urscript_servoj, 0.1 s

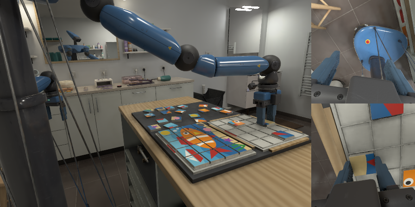R joints 75 51 38 -1 -87 69, 241 -825 901, -1 -4 -100, -58 81 -3, 47. L joints 1 -32 140 0 -109 -1, 234 217 881, 0 0 -100, 0 -100 0, 94. Torso joints 702. Base. Camera -527 -567 1172, 94 25 -25, 25 -97 -6
servoj([1.3051, 0.8929, 0.6572, -0.0216, -1.5131, 1.2127]) # right
rq_move(128) # right
servoj([0.0154, -0.5501, 2.4473, 0.0040, -1.8970, -0.0154]) # left
rq_move(0) # left
set_torso([0.702])
set_base([0.000, 0.000, 0.0000])

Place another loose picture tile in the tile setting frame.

servoj([1.3126, 0.9539, 0.5335, -0.0014, -1.4879, 1.2044]) # right
rq_move(87) # right
servoj([0.0172, -0.5493, 2.4469, 0.0042, -1.8977, -0.0170]) # left
